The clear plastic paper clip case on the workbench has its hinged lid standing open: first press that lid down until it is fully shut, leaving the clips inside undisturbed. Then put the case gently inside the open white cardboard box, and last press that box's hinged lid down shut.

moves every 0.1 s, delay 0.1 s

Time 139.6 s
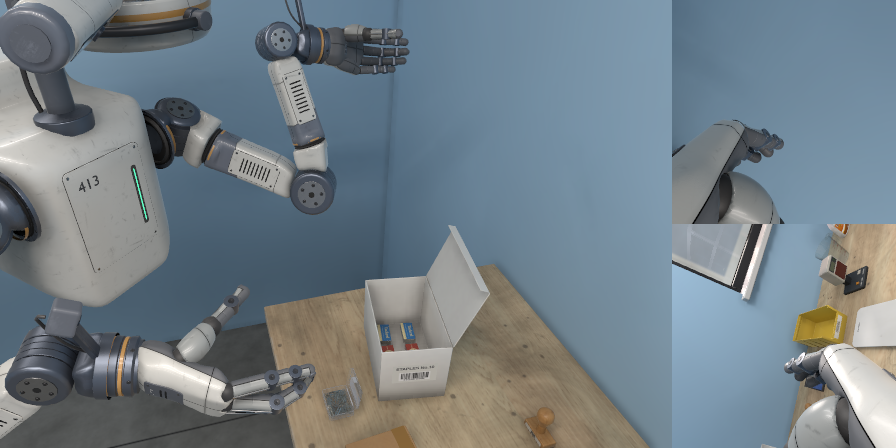C534 R483609348573497568565536433096t515488623i521606624m504606625r487607622l472604602e378644332 L529565482598492480479460411096t515512623i521394624m504394625r487393622l472396602e491624451

hold
R500502500 L500502500
R500508500e500508500 L500508500e500508500
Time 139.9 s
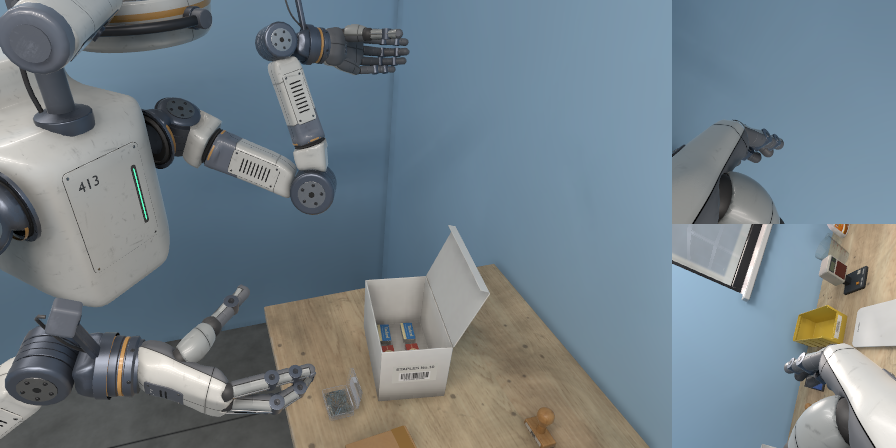C534 R483609348573497568565536433096t515488623i521606624m504606625r487607622l472604602e378644332 L529565482598492480479460411096t515512623i521394624m504394625r487393622l472396602e491624451

R500515500e501516500 L500515500e501515500
R500522500e500521500 L500522500e500522500
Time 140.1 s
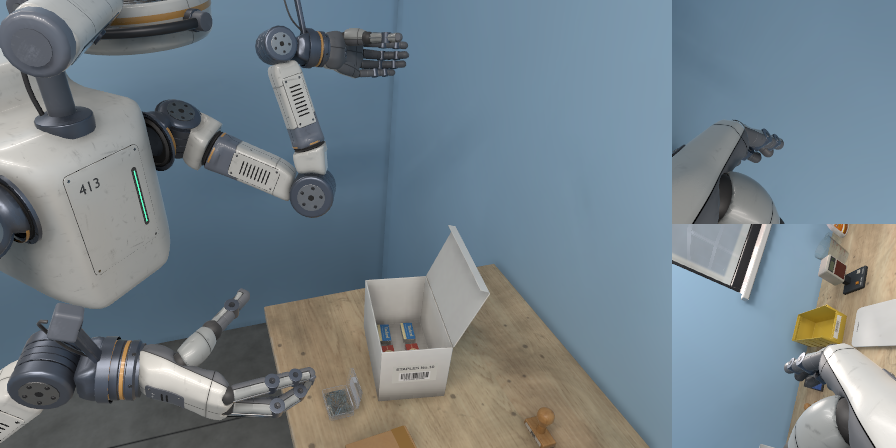C534 R483612348573497568565536432096t515488623i521606624m504606625r487607622l472604602e378645333 L529568482598492480479460411096t515512623i521394624m504394625r487393622l472396602e491625451

R500526500e497523502 L500526500e498526499
R500526500e498522502 L500525500e498526499
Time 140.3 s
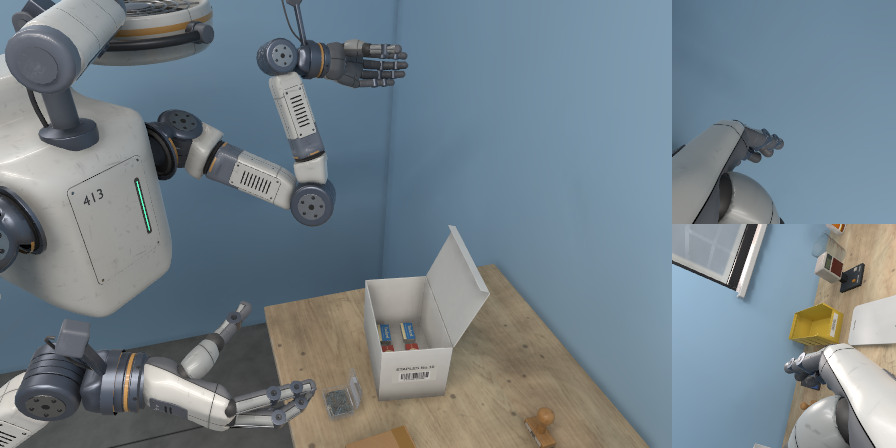C534 R483617348573497568565536433096t515488623i521606624m504606625r487607622l472604602e378650333 L529573482598492480479460411096t515512623i521394624m504394625r487393622l472396602e491630451

R500521500e500521500 L500521500e499522500
R500520500e500520500 L500521500e500521500
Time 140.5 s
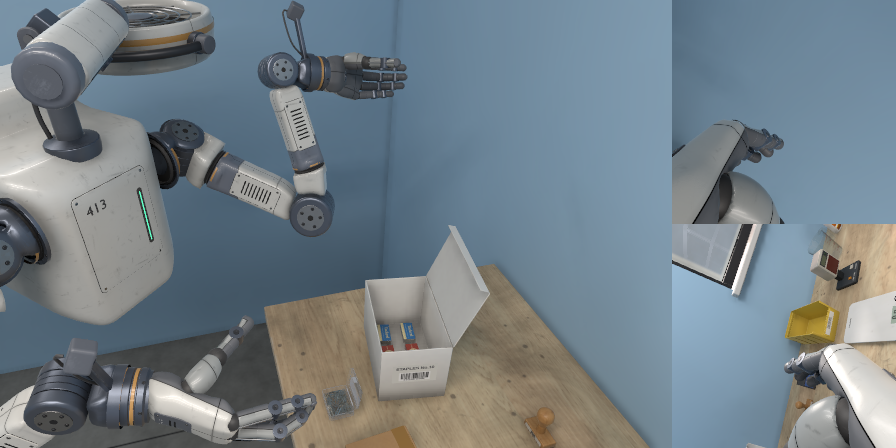C534 R483623348573497568564536433096t515488623i521606624m504606625r487607622l472604602e377655333 L529578482598492480479460411096t515512623i521394624m504394625r487393622l472396602e490636451

R500519500e500520500 L500519500e500519500
R500519500e500519500 L500519500e500519500
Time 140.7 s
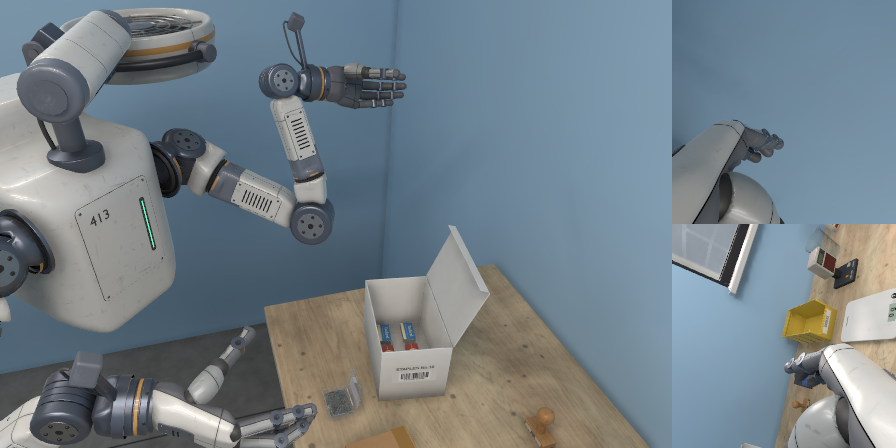C534 R483627348573497568565536433096t515488623i521606624m504606625r487607622l472604602e377659333 L529583482598492480479460411096t515512623i521394624m504394625r487393622l472396602e490640451

R500518500e501519499 L500518500e501518500
R500519500e501520499 L500519500e501519500
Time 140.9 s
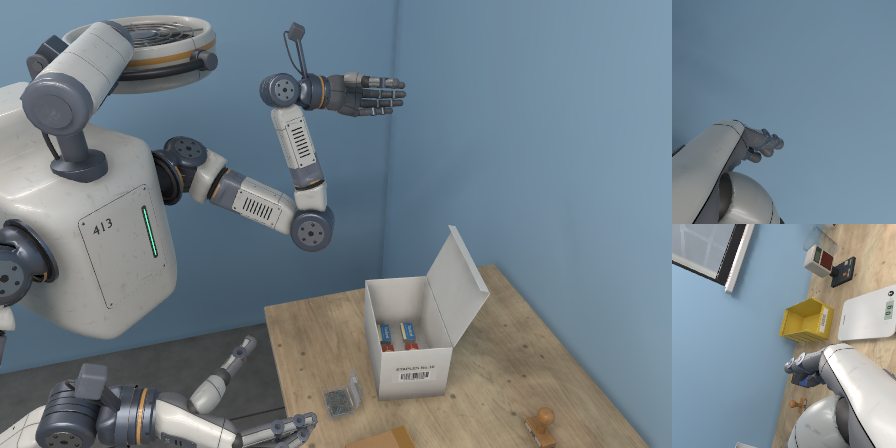C534 R483631348573497568565536433096t515488623i521606624m504606625r487607622l472604602e377663333 L529587482598492480479460411096t515512623i521394624m504394625r487393622l472396602e490644451

R500516500e502519498 L500516500e502515501
R500509500e503513497 L500510500e503509501
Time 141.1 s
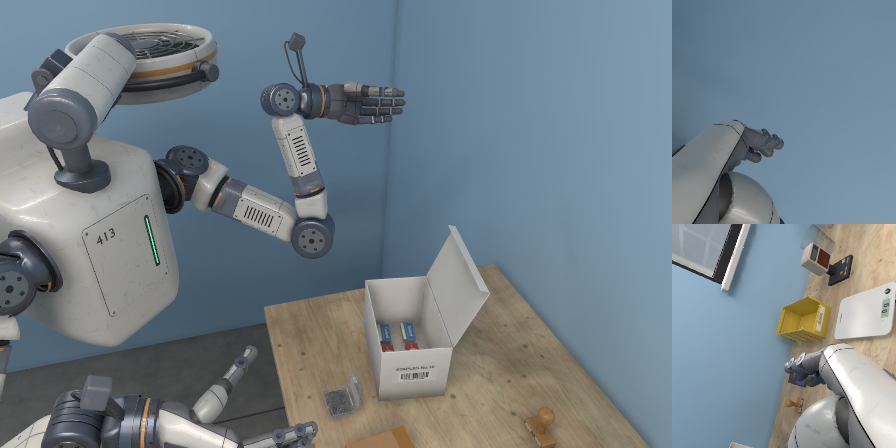C534 R483636348573497568565536433096t515488623i521606624m504606625r487607622l472604602e377670333 L529592482598492480479460411096t515512623i521394624m504394625r487393622l472396602e490650451

R500503500
hold
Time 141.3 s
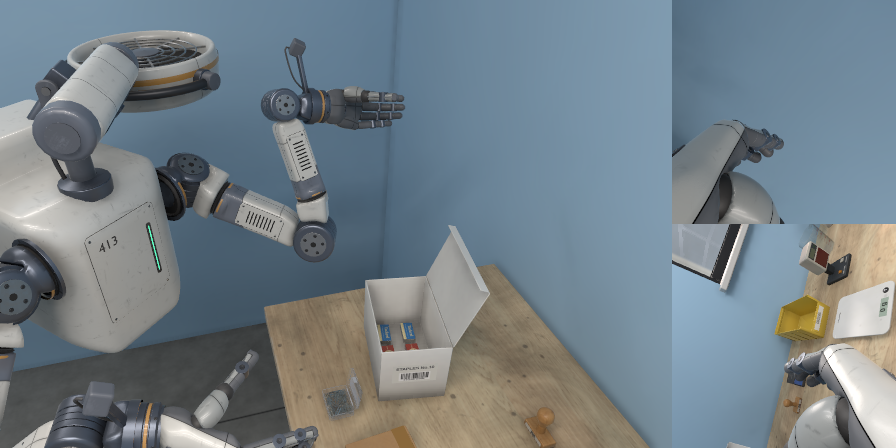C534 R483637348573497568564536433096t515488623i521606624m504606625r487607622l472604602e378671332 L529593482598492480479460411096t515512623i521394624m504394625r487393622l472396602e491651451

L500500500
hold
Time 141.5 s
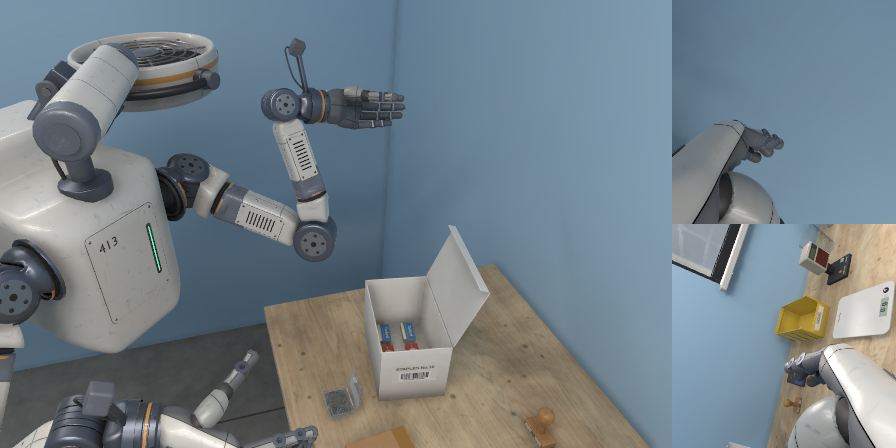C534 R483637348573497568565536433096t515488623i521606624m504606625r487607622l472604602e378671332 L529592482598492480479460411096t515512623i521394624m504394625r487393622l472396602e491651451

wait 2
R501499503503499499500
R503496510509496498500e503502502
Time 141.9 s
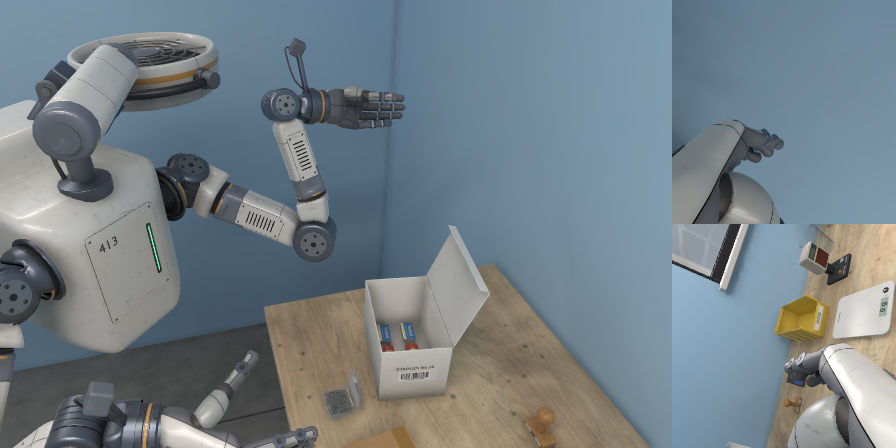C534 R483637348573497568565536433096t515488623i521606624m504606625r487607622l472604602e378671332 L529592482598492480479460411096t515512623i521394624m504394625r487393622l472396602e491651451

R504493517516494497500e504502502
R505489522523492496500e506503502
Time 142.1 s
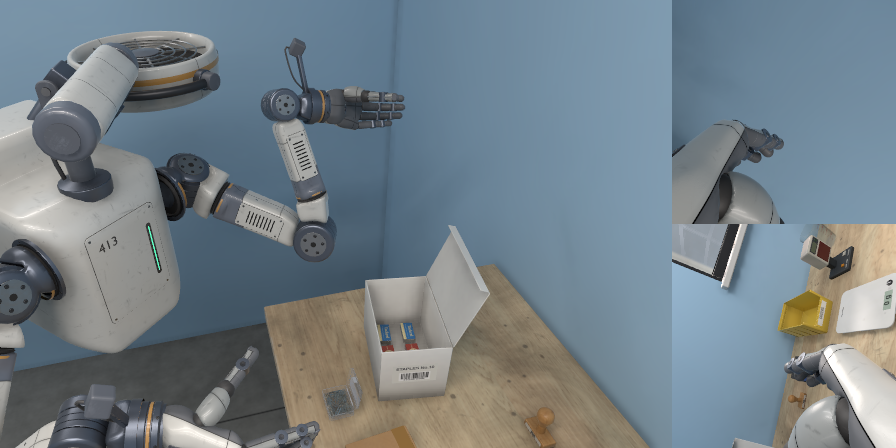C534 R484636350571492570567539436096t515488623i521606624m504606625r487607622l472604602e379672333 L529592482598492480479460411096t515512623i521394624m504394625r487393622l472396602e491651451

R506485525529489495500e509505504
R507481527536487495500e511505505
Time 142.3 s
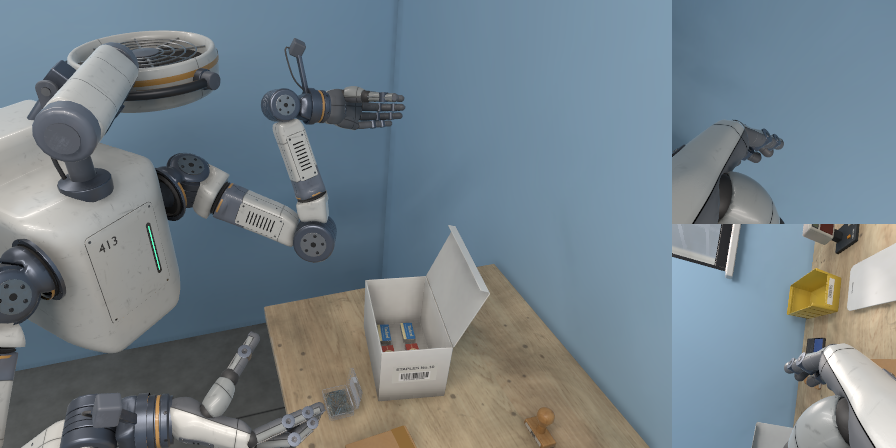C534 R485633355567478571571547448096t515488623i521606624m504606625r487607622l472604602e380672333 L529592482598492480479460411096t515512623i521394624m504394625r487393622l472396602e491651451

R506478527543485497500e513506506
R506478524549484499500e514506507
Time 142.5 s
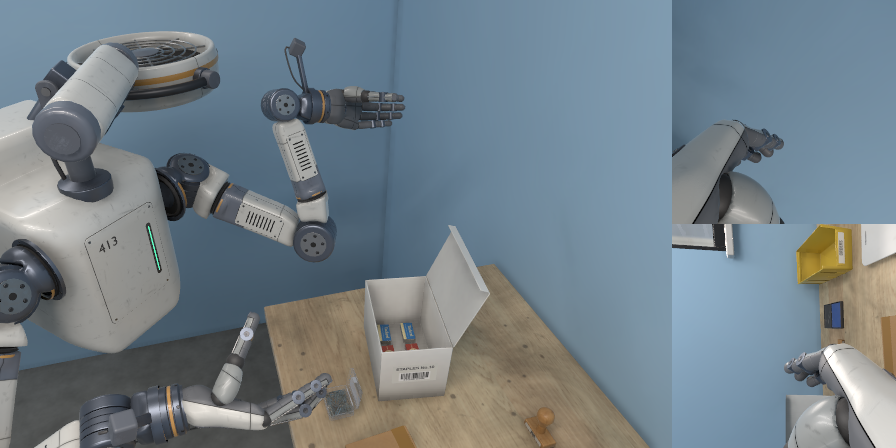C534 R486628361558457569577555469096t515488623i521606624m504606625r487607622l472604602e382673334 L529592482598492480479460411096t515512623i521394624m504394625r487393622l472396602e491651451

R508479520555482502500e516506508
R512483513558481505500e518505508
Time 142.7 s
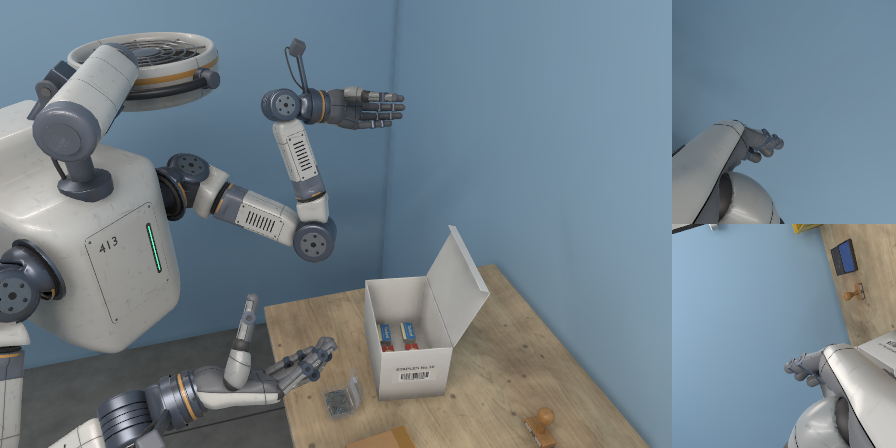C534 R487620366549428549580560509096t515488623i521606624m504606625r487607622l472604602e387676337 L529592482598492480479460411096t515512623i521394624m504394625r487393622l472396602e491651451

R516490508560481509500e519505509
R521500506563480513500e519505510
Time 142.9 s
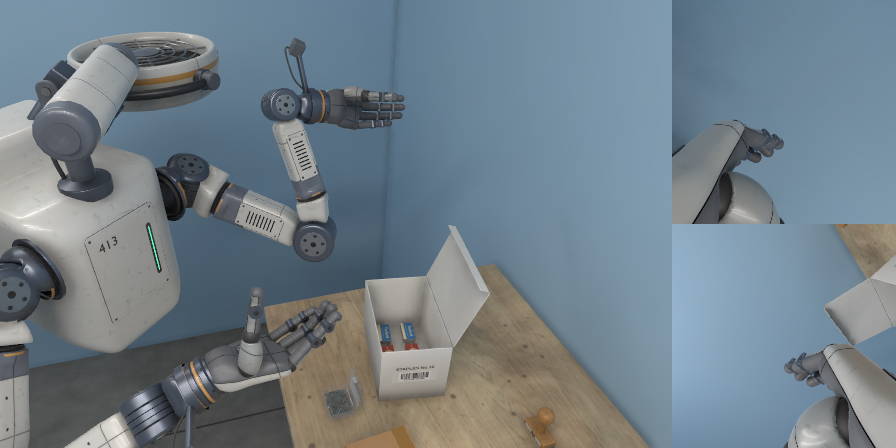C534 R489617367547416528575555537096t515488623i521606624m504606625r487607622l472604602e389676338 L529592482598492480479460411096t515512623i521394624m504394625r487393622l472396602e491651451

R526513506565480517500
R531527509564481521500
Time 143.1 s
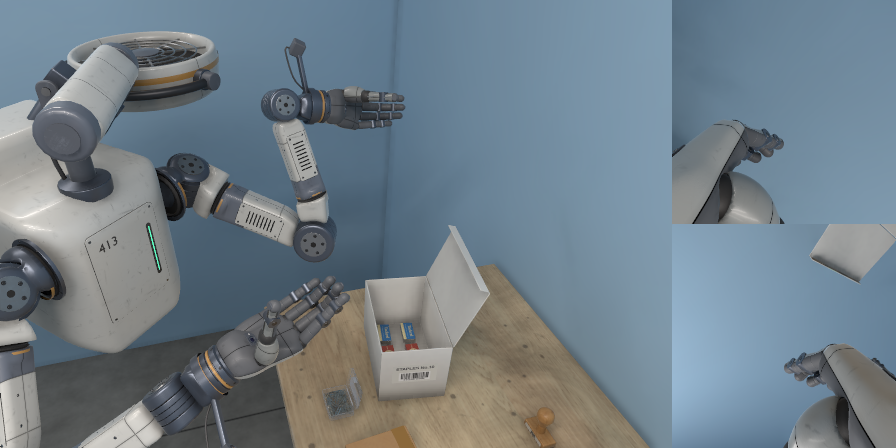C534 R494617367553415495563535569096t515488623i521606624m504606625r487607622l472604602e394677340 L529592482598492480479460411096t515512623i521394624m504394625r487393622l472396602e491651451

R532539516562482525500
R530551524559484528500e519501510
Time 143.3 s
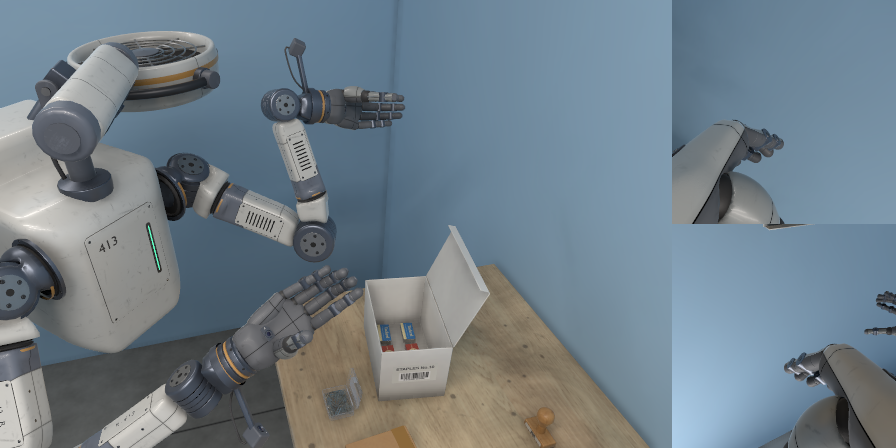C534 R501623368568435466548505587096t515488623i521606624m504606625r487607622l472604602e398678343 L529592482598492480479460411096t515512623i521394624m504394625r487393622l472396602e491651451

R525559532555487531500e519500510
R518565540550489533500e518499510
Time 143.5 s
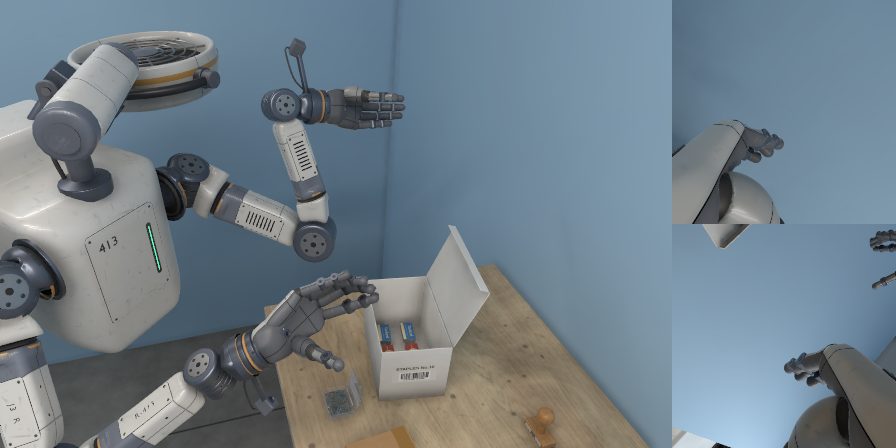C534 R509635373583469454540474588096t515488623i521606624m504606625r487607622l472604602e403679345 L529592482598492480479460411096t515512623i521394624m504394625r487393622l472396602e491651451

R509567545544491534500e517498509
R500565546538494534500e516498509
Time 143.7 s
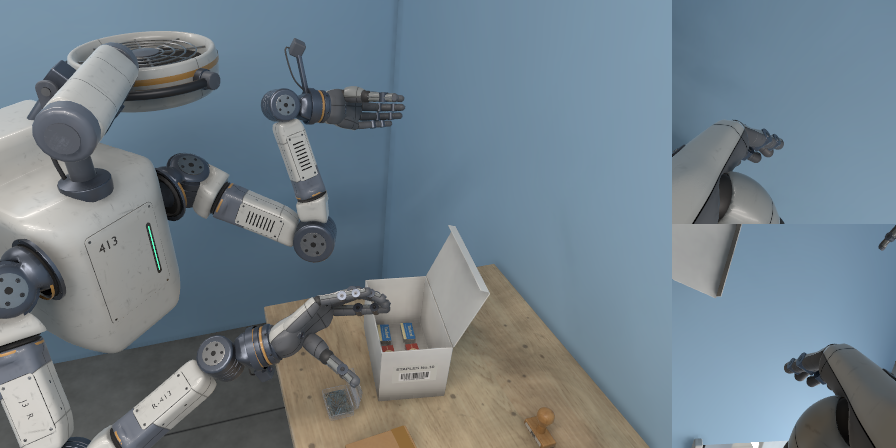C534 R513651381590508456542452577096t515488623i521606624m504606625r487607622l472604602e407679348 L529592482598492480479460411096t515512623i521394624m504394625r487393622l472396602e491651451

R492561545532497533500e515497508
R485555542525499531500e514497507
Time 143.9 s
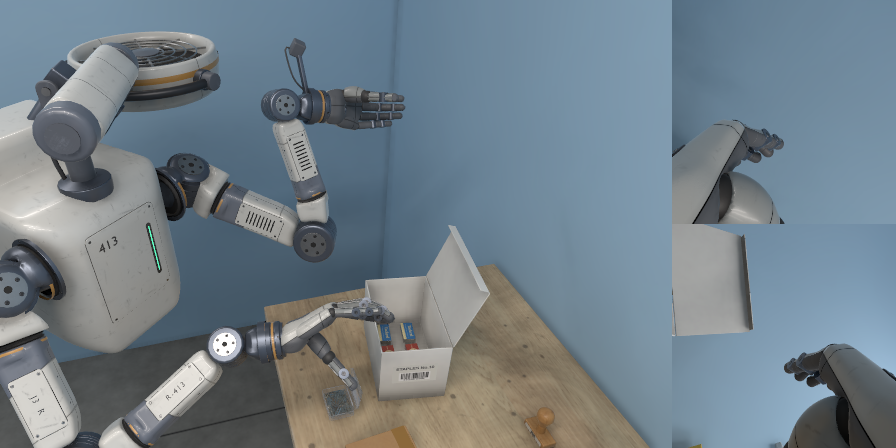C534 R513667392585542468553443563096t515488623i521606624m504606625r487607622l472604602e410679350 L529593482598492480479460411096t515512623i521394624m504394625r487393622l472396602e491651451

R482548536519500528500e511498507
R481539529515501524500e509498506
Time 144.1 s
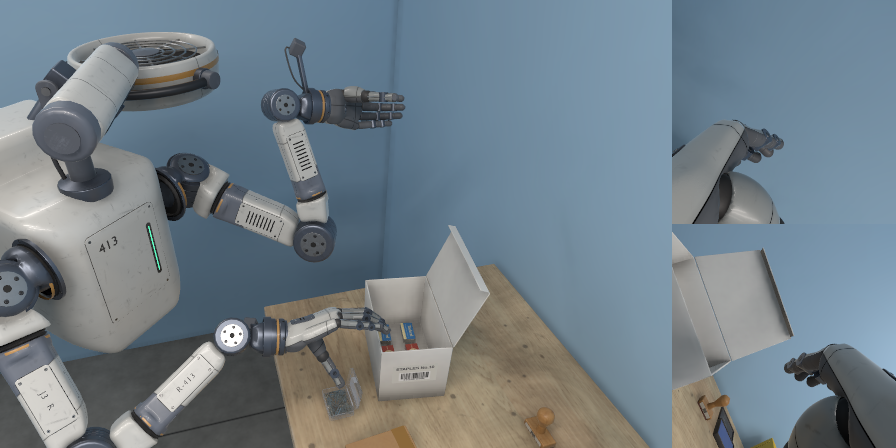C534 R509680402572566479565446553096t515488623i521606624m504606625r487607622l472604602e413678352 L529592482598492480479460411096t515512623i521394624m504394625r487393622l472396602e491651451

R482530523511501519500e507498504
R485522516507501515500e506498503
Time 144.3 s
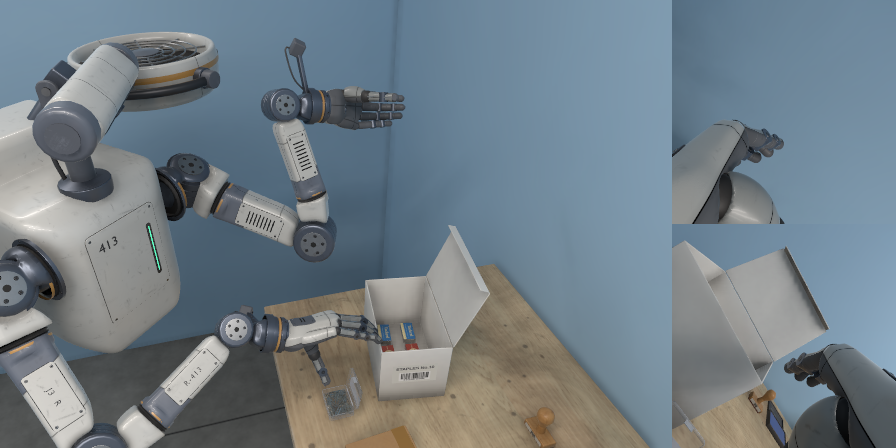C534 R505689409558580487575453546096t515488623i521606624m504606625r487607622l472604602e415678353 L529592482598492480479460411096t515512623i521394624m504394625r487393622l472396602e491651451

R490513510504500509500e504498502
R495505504502500504500
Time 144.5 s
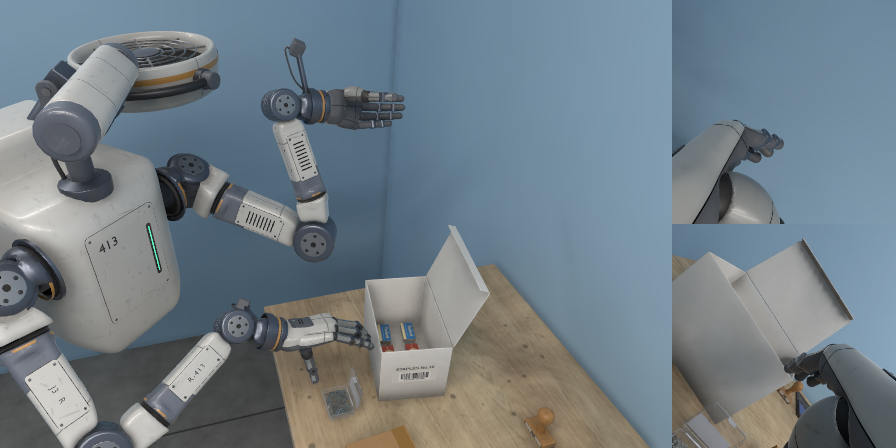C534 R500695413547588492581461543096t515488623i521606624m504606625r487607622l472604602e417677354 L529592482598492480479460411096t515512623i521394624m504394625r487393622l472396602e491651451

R499501500
hold
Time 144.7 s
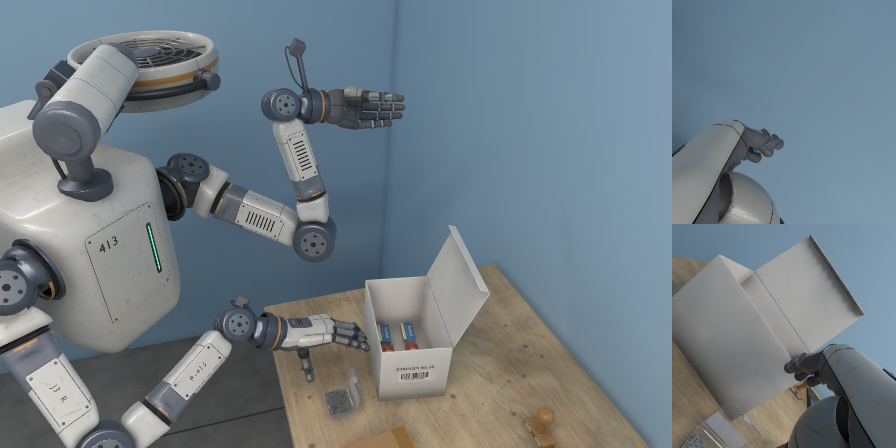C534 R499696414545589492582462542096t515488623i521606624m504606625r487607622l472604602e417677354 L529592482598492480479460411096t515512623i521394624m504394625r487393622l472396602e491651451

hold
R501502500t500501500i500499500m500499500r500499500l500499500
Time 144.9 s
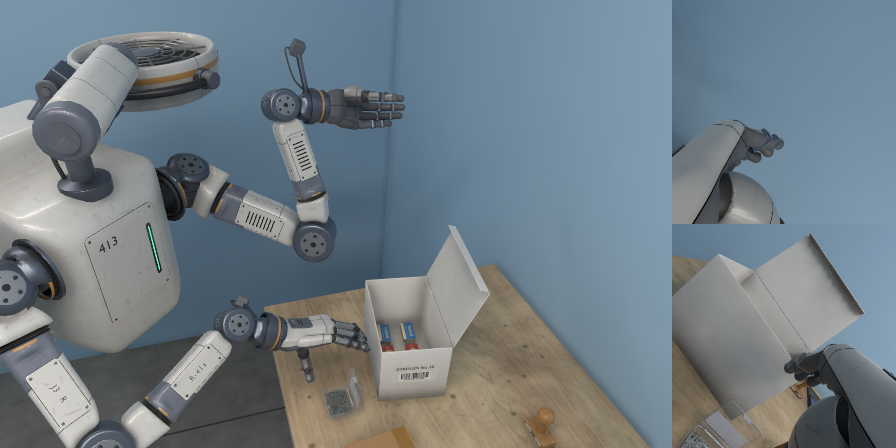C534 R499696414545589492582462542096t515488623i521606624m504606625r487607622l472604602e417677354 L529592482598492480479460411096t515512623i521394624m504394625r487393622l472396602e491651451

R502513500t500504501i500498501r500497500l500498501
R503525501t500514503i500492502m500494500
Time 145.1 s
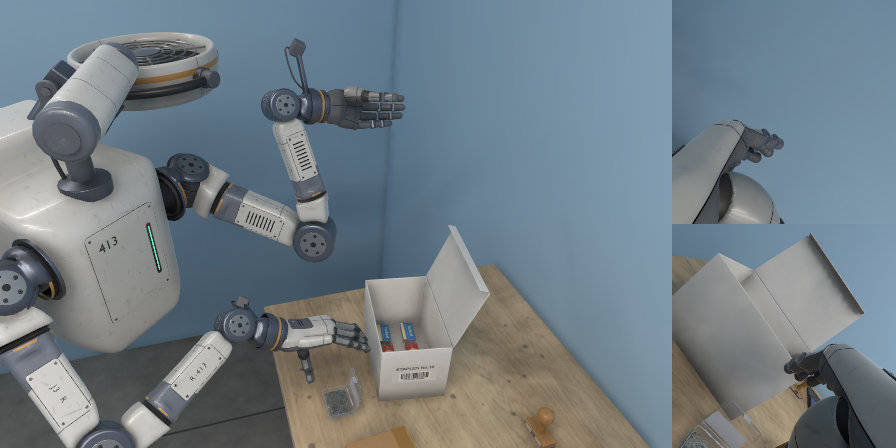C534 R500697414545589493582462542096t515489623i521605624m504606625r487606622l472603603e417677354 L529592482598492480479460411096t515512623i521394624m504394625r487393622l472396602e491651451

R504531500t500501500i500499500m500498500
R504533500500499500500i500501500m500499500l500499501
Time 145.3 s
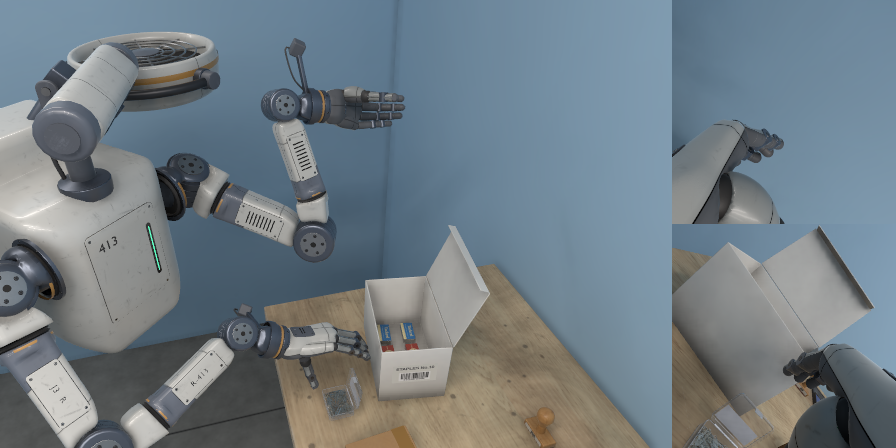C534 R500703414545589492582462542091t515496625i521600626m504603625r488604622l472603603e415679355 L529592482598492480479460411096t515512623i521394624m504394625r487393622l472396602e491651451

R504532500t500494499
R504530501l501500500
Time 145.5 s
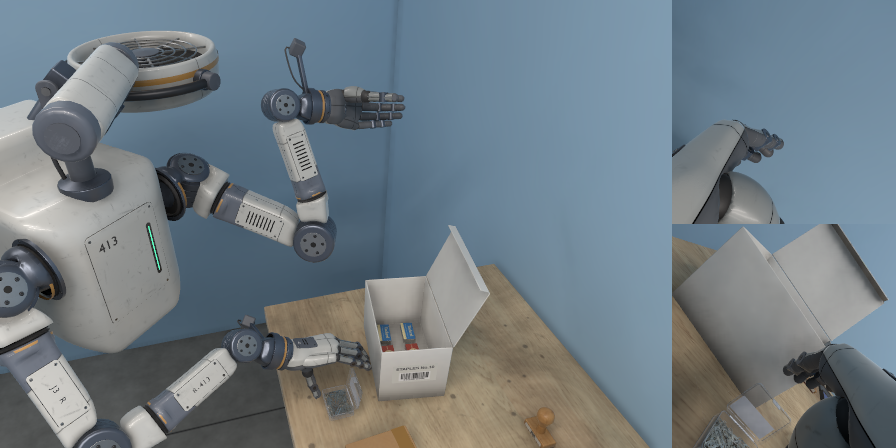C534 R501711414545589493582462543096t515492624i521603625m504603625r488604622l472602603e413680357 L529592482598492480479460411096t515512623i521394624m504394625r487393622l472396602e491651451

R504524501499500501500l500501500
R504518501
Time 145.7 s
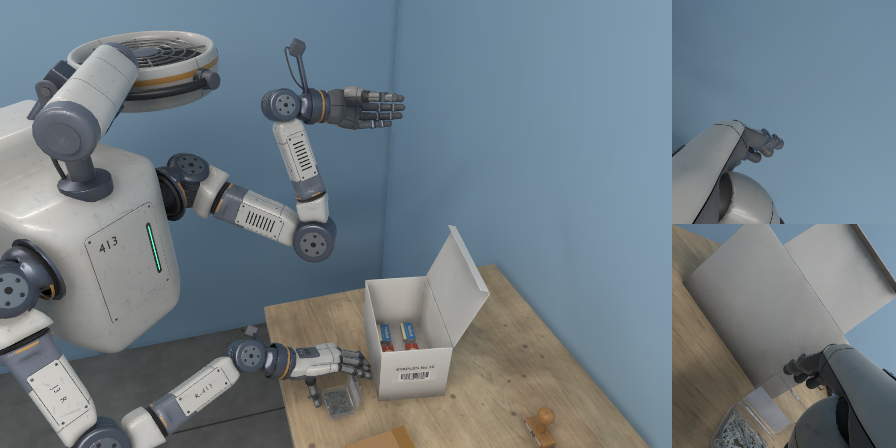C534 R502717414545589493582462543096t515490624i521604625m504603625r488604622l472602603e412682358 L529592482598492480479460411096t515512623i521394624m504394625r487393622l472396602e491651451

R503510501500500500500
hold
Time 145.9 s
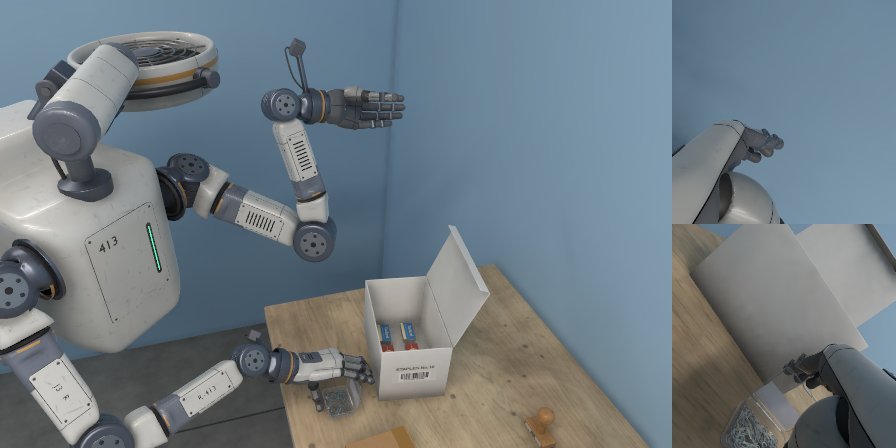C534 R503720414544589492582463543096t515491624i521604625m504603625r488604622l472603603e412682360 L529592482598492480479460411096t515512623i521394624m504394625r487393622l472396602e491651451

hold
Ri500499500
R499500499t500507500i500499500m500494500r500494500l500498501
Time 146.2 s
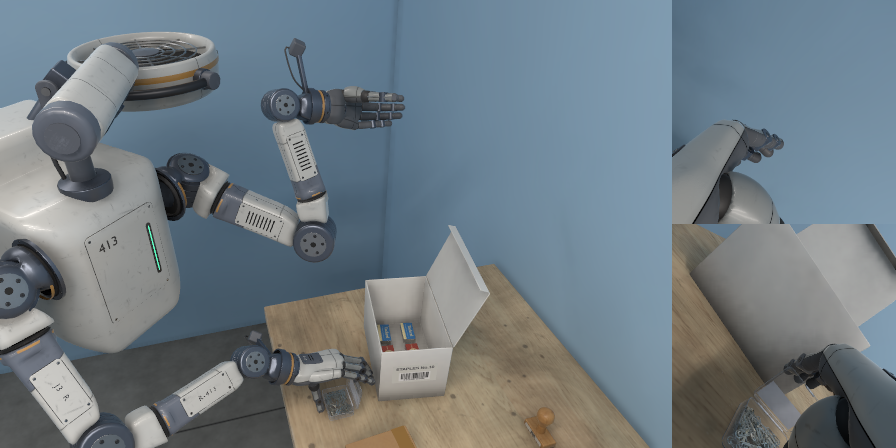C534 R503720414545589492582462543096t515491624i521604625m504603625r488604622l472603603e412682361 L529592482598492480479460411096t515512623i521394624m504394625r487393622l472396602e491651451

R495500498502500497500t500513501i500501500m500488500r500488500l501493504
R491499496504500493500t500512500i500501500m500488500r500488500e482507495
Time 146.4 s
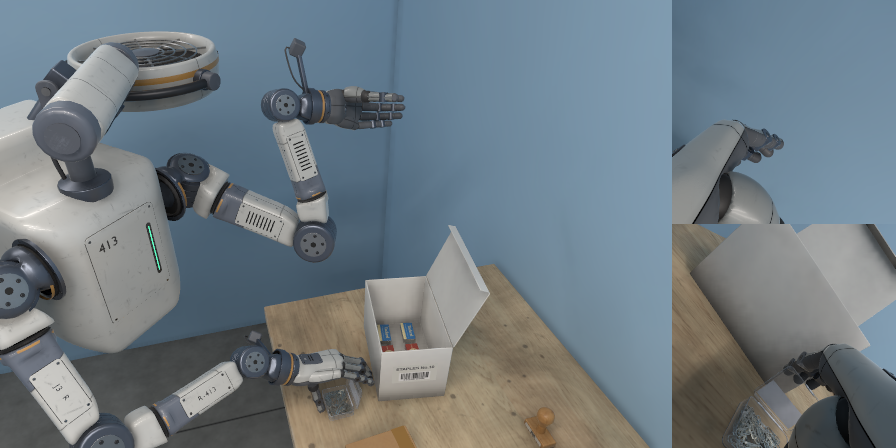C534 R503720414545589493582462543091t515495625i521603625m504600625r488600622l472602604e412682360 L529593482598492480479460411096t515512623i521394624m504394625r487393622l472396602e491651451

R489499495505500489500t500511500m500488500r500488500l500494503e474509497
R490500494506500488500t500511500m500488500r500488500l500493503e469512503
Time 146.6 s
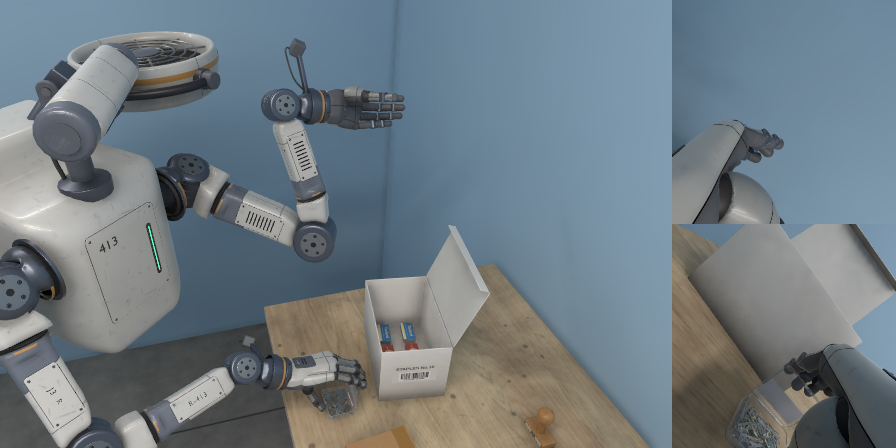C534 R500720413553585497578453541078t515505625i521604625m504589625r488590622l472596607e405685359 L529592482598492480479460411096t515512623i521394624m504394625r487393622l472396602e491651451

R491501495506500489500t500502500i500498501m500496500r500498500e469512508
R493502496505500491500t500504500i500495501m500501500r500503500
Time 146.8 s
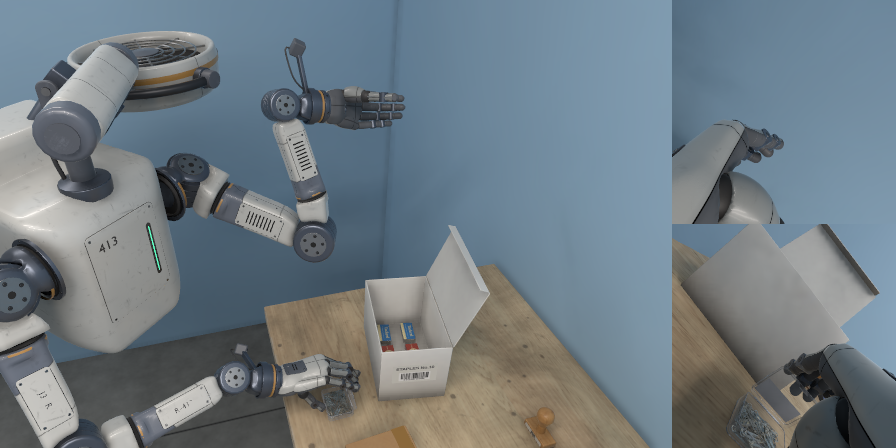C534 R499720412559581500575446539070t515509625i521604625m504584625r488584622l472592608e401686360 L529593482598492480479460411096t515512623i521394624m504394625r487393622l472396602e491651451

R495502497503500494500t500503500i500494501m500502500r500504500
R496502498501500497500t500503500i500496500m500495500r500495500l500496500
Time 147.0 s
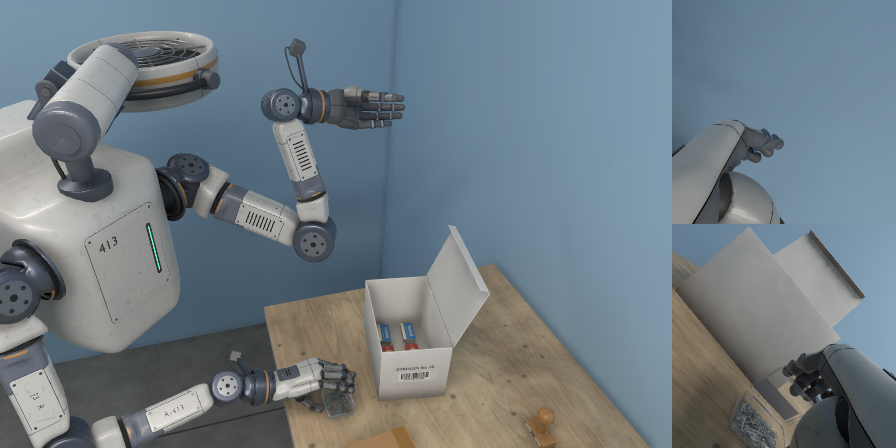C534 R498720412563577503571440537068t515510625i521600626m504586625r488587622l472590609e396689362 L529592482598492480479460411096t515512623i521394624m504394625r487393622l472396602e491651451

R498502499t500503500i500490500m500495500r500495500l500496500
Rt500503500i500490500m500495500r500495500l500496500
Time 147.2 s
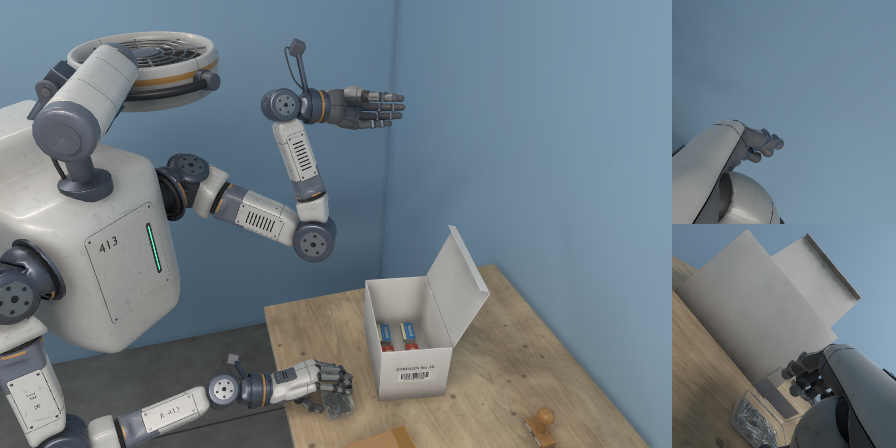C534 R497720411565576503570439537063t515512625i521597626m504583625r488585622l473587609e393689364 L529592482598492480479460411096t515512623i521394624m504394625r487393622l472396602e491651451

Ri500490500m500497500r500495500l500495500
Ri500491500r500496500l500495500
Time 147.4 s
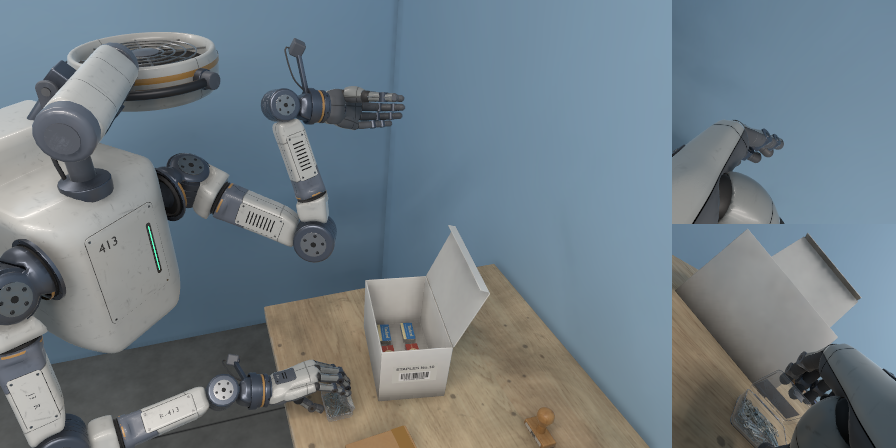C534 R497720411565576503570439537056t515514625i521589626m504580625r488582622l473585609e393690364 L529592482598492480479460411096t515512623i521394624m504394625r487393622l472396602e491651451

Ri500491500
Rt500503500i500502500m500498500
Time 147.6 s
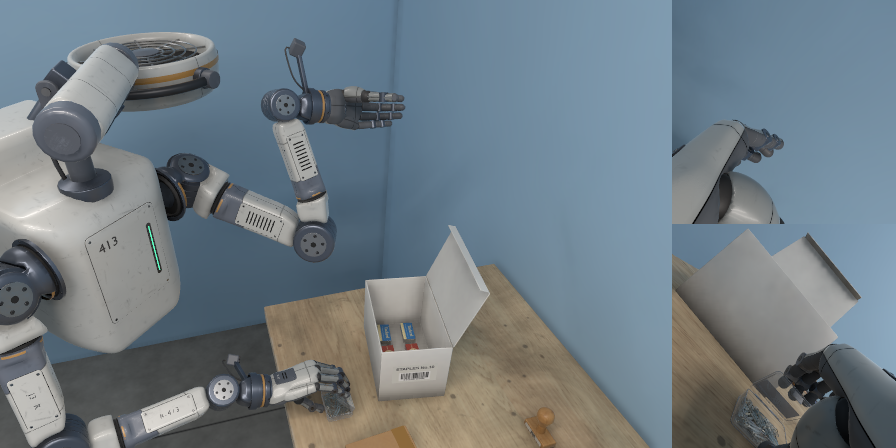C534 R497720411565576503570439537051t515515625i521583626m504579625r488579622l473581609e393690364 L529592482598492480479460411096t515512623i521394624m504394625r487393622l472396602e491651451

Rt500501500i500497500m500499500
Rt500501500i500498500
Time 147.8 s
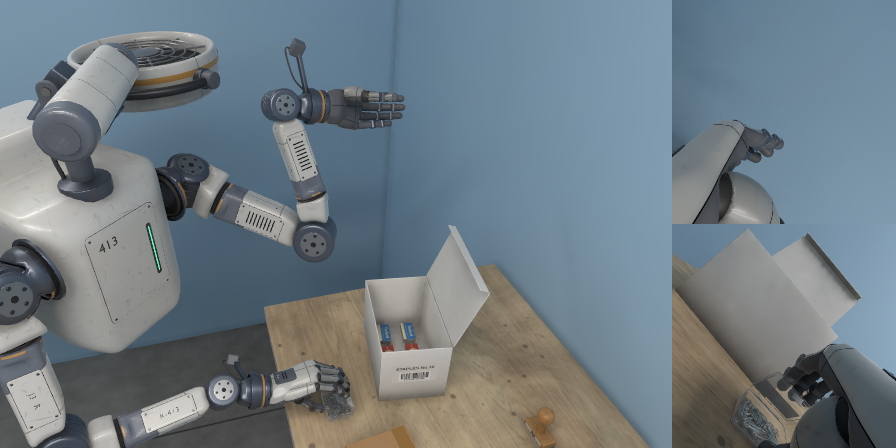C534 R497720411565576503570439537050t515516625i521583626m504578625r488579622l473581609e393690364 L529592482598492480479460411096t515512623i521394624m504394625r487393622l472396602e491651451

R500497500498500504500m500501500r500501500l500501500
R498496500495500511500t500497500i500501500m500503500r500503500l500503500
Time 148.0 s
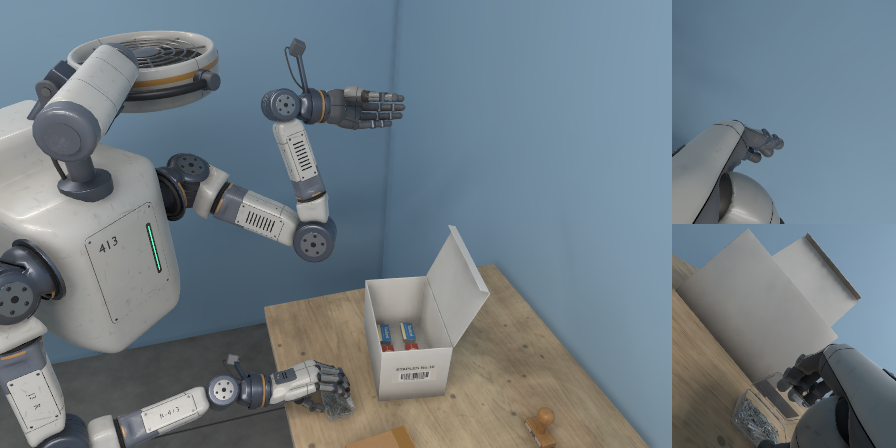C534 R497720411564577503571440537048t515516625i521580626m504578625r488579622l473581609e393690364 L529592482598492480479460411096t515512623i521394624m504394625r487393622l472396602e491651451

R495497499492500515500t500494500i500503500m500505500r500505500l500505500
R493499499491500516500
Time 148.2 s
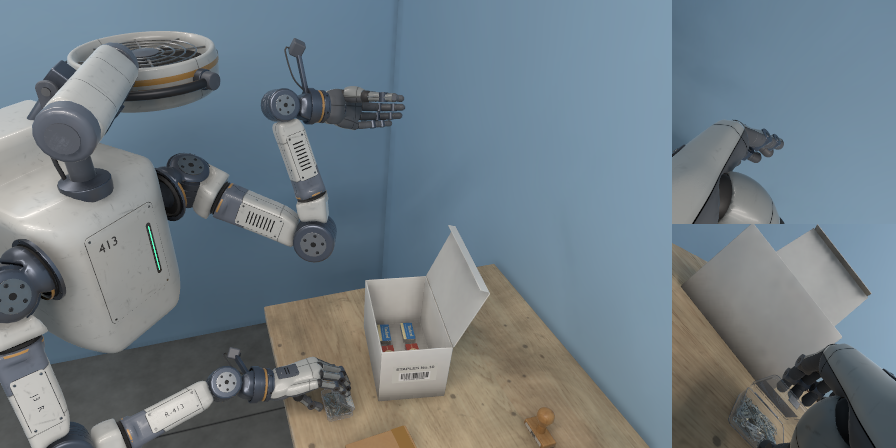C534 R496720411556583499576449540050t515515625i521581626m504580625r488581622l472583609e397687359 L529592482598492480479460411096t515512623i521394624m504394625r487393622l472396602e491651451

R492501499492500516500m500503500
R492501498492500516500
